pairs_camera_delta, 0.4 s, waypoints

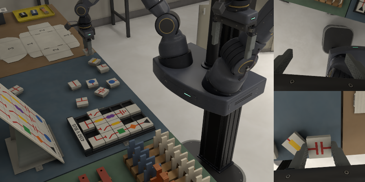R -254 -217 1699, 3 82 57, -46 -49 74, 47. L 277 -130 962, 4 82 57, -60 -44 66, 110. Base. Camera 850, -4 -82 -57

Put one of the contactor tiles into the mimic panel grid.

R: position x=+51 y=+65 z=-123 rotation rx=-0.8 ry=-22.8 rz=-15.9 grip=-10 | L: position x=+0 y=+0 z=+0 rotation rx=+0.0 ry=+0.0 rz=+0.1 | base forward=+0 left=+0 turn_left=+0.0
